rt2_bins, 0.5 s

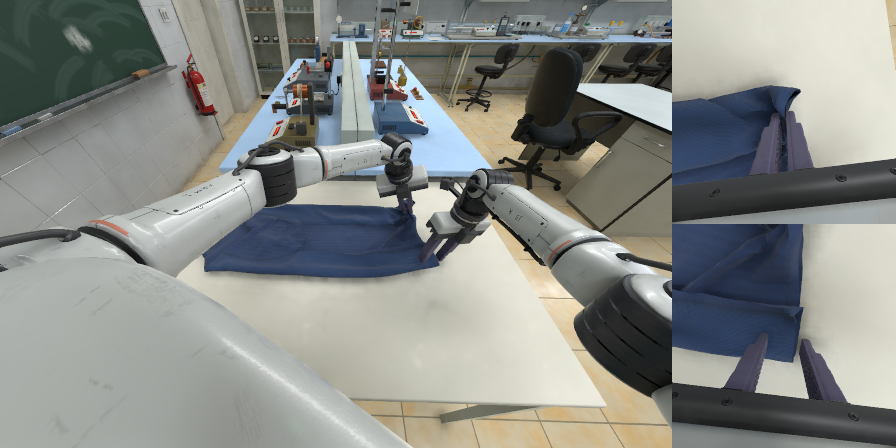R 600 11 816, -1 13 -99, 68 -73 -10, 45. L 713 131 850, 36 -21 -91, 40 -85 35, 7. Base. Head 32 46. Camera 138 43 1336, 59 37 -72, 53 -85 0

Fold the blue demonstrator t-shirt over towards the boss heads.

0 126 130 128 132 130 128 182 128 128 128 128 128 128 239 128 128 128 128 128
